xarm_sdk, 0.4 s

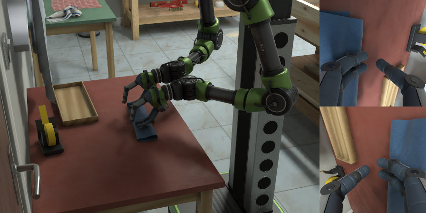R 425 -72 812, 71 0 -71, -71 0 -71, 13, tips 0 -14 145, 12 15 147, -12 17 147. L 425 88 812, 70 0 -71, 71 0 70, 14, tips 0 14 146, 12 -16 148, -12 -16 148. Base. Camera 704 1566 1650, -22 -86 -46, -97 25 -1
right.set_servo_cartesian([425.0, -71.9, 811.8, -135.0, 0.2, -89.9])
right.set_gripper_position(86)
right.move_thumb(0.0, -13.9, 145.3)
right.move_index(11.5, 15.2, 147.0)
right.move_middle(-11.5, 16.6, 147.3)
left.set_servo_cartesian([424.5, 87.8, 812.1, 135.2, 0.0, 90.1])
left.set_gripper_position(92)
left.move_thumb(0.0, 14.3, 145.7)
left.move_index(11.5, -16.4, 148.0)
left.move_middle(-11.5, -16.4, 148.0)
base.move(0.0, 0.0, 0.0)

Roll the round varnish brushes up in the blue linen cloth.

right.set_servo_cartesian([388.2, -72.6, 798.0, -134.9, 0.2, -89.9])
right.set_gripper_position(68)
right.move_thumb(0.0, -13.8, 145.7)
right.move_index(11.5, 12.8, 146.2)
right.move_middle(-11.5, 14.1, 147.0)
left.set_servo_cartesian([388.6, 87.6, 798.5, 135.0, -0.1, 90.1])
left.set_gripper_position(73)
left.move_thumb(0.0, 14.7, 144.9)
left.move_index(11.5, -13.8, 146.8)
left.move_middle(-11.5, -13.7, 146.9)
base.move(-0.2, 0.0, 0.0)
